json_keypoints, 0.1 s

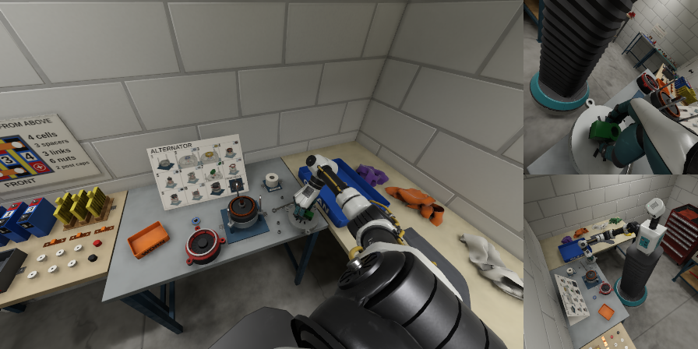R 343 -501 64, 0 0 -100, -3 100 0, 33, tips 15 22 124, 24 71 126, 6 71 125, -10 43 56, -22 42 51. Base. Head -37 41. Camera 58 -58 733, 60 -45 -66, -60 -80 0
{"arm": {"points": [343.7, -500.8, 184.0, 344.3, -527.4, 64.0, 342.6, -474.2, 64.1], "thumb": [14.7, 22.5, 124.1], "index": [24.0, 70.8, 125.5], "middle": [6.3, 70.6, 125.2], "ring": [-10.4, 42.9, 55.9], "little": [-22.1, 42.0, 50.7]}, "base": [0.0, 0.0, 0.000], "head": [-0.647, 0.722]}

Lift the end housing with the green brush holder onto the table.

{"arm": {"points": [344.3, -500.2, 166.7, 344.5, -519.5, 46.8, 343.4, -481.4, 46.7], "thumb": [17.7, 56.4, 111.3], "index": [22.1, 51.6, 120.4], "middle": [5.2, 55.0, 119.2], "ring": [-10.6, 43.1, 55.9], "little": [-21.8, 42.0, 50.6]}, "base": [-0.1, -0.1, 0.000]}
